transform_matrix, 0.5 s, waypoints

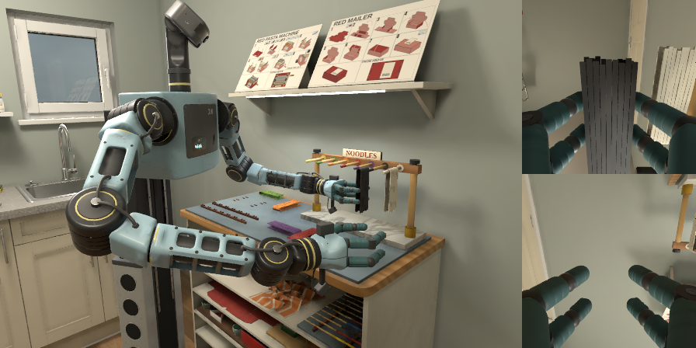R 587 -211 1092, 75 66 0, -66 75 0, 36, tips 18 -26 131, 19 26 131, -19 26 131, -19 -26 131. L 556 234 1070, 86 -52 1, 52 86 1, 34, tips 18 25 131, 19 -25 131, -19 -25 131, -19 25 131. Base. Camera 584 -904 1368, -30 93 -20, 95 30 -2
right matrix: -0.001 -0.662 0.749 0.587 0.000 0.749 0.662 -0.211 -1.000 0.001 -0.001 1.092; gripper: 0.036; thumb: 0.018 -0.026 0.131; index: 0.019 0.026 0.131; middle: -0.019 0.026 0.131; ring: -0.019 -0.026 0.131
left matrix: 0.010 0.516 0.856 0.556 0.003 0.856 -0.516 0.234 -1.000 0.008 0.007 1.070; gripper: 0.034; thumb: 0.018 0.025 0.131; index: 0.019 -0.025 0.131; middle: -0.019 -0.025 0.131; ring: -0.019 0.025 0.131
base: 0.000 0.000 0.000

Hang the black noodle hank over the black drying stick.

right matrix: -0.001 -0.662 0.749 0.587 0.001 0.749 0.662 -0.211 -1.000 0.001 0.000 1.092; thumb: 0.019 -0.026 0.132
left matrix: 0.011 0.510 0.860 0.584 0.003 0.860 -0.510 0.281 -1.000 0.008 0.008 1.069; gripper: 0.020; thumb: 0.018 0.020 0.130; index: 0.019 -0.018 0.129; middle: -0.019 -0.017 0.129; ring: -0.019 0.018 0.129
